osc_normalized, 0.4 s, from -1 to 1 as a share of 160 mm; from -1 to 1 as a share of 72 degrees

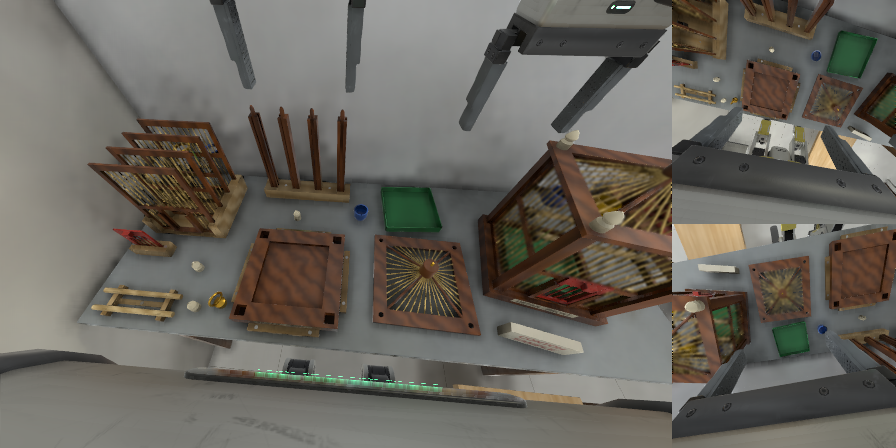R 395 -201 397, -1 1 -100, -5 100 1, 110. L 398 69 436, 0 0 -100, 0 -100 0, 110. Base. Head 4 55. Camera 112 5 550, 57 4 -82, 7 -100 0

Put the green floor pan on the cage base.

[0.031, 0.008, -0.048, -0.006, -0.003, -0.002, -1.00, 0.000, 0.000, 0.000, 0.000, 0.000, 0.000, -1.00, 0.000, 0.000, 0.000, 0.000, 0.000]
